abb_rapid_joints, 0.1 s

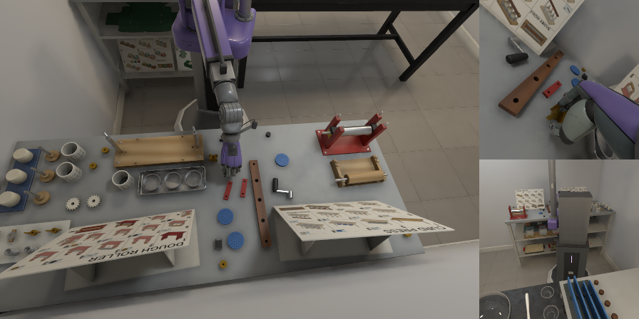R joints -24 79 53 -8 -43 13, 633 252 893, 0 -1 -100, 97 25 0, 18, tips 15 32 121, 21 65 123, 4 65 123, -13 83 120, -27 84 106. Torso joints 696. Base. Camera 992 273 1705, -44 -1 -90, -16 98 7
MoveAbsJ [-23.6,79.0,52.7,-8.2,-42.8,13.1], vmax, fine, tool0;
g_MoveTo 18.1;
Set_thumb [15.4,31.8,120.6];
Set_index [20.7,64.7,122.6];
Set_middle [3.7,65.0,122.6];
Set_ring [-12.6,82.7,119.8];
Set_little [-27.1,83.6,105.9];
Set_torso [696.1];
Set_base [0.0,0.0,0.0];

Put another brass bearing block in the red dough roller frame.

MoveAbsJ [-26.4,81.4,64.0,-5.1,-44.9,7.9], vmax, fine, tool0;
g_MoveTo 2.9;
Set_thumb [16.4,47.8,114.5];
Set_index [20.7,53.1,120.0];
Set_middle [4.7,58.5,120.4];
Set_ring [-12.6,82.5,119.7];
Set_little [-27.0,83.8,105.9];
Set_base [-0.2,0.1,0.0];
